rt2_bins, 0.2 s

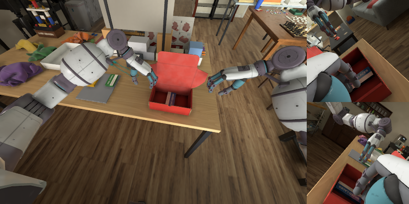R 654 -211 190, 0 28 -96, 1 96 28, 34, tips 21 31 153, 30 85 155, 6 85 154. L 667 169 154, 5 0 -100, 7 100 0, 67, tips 21 -14 153, 30 -102 155, 6 -102 154. Base. Camera 191 15 629, 60 12 -79, 20 -98 0

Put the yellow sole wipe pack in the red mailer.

0 128 128 128 128 128 128 181 128 128 128 128 128 128 128 128 128 136 172 128 128 128 132 110 128 128 128 128 128 128 128 128 128 128 128 128
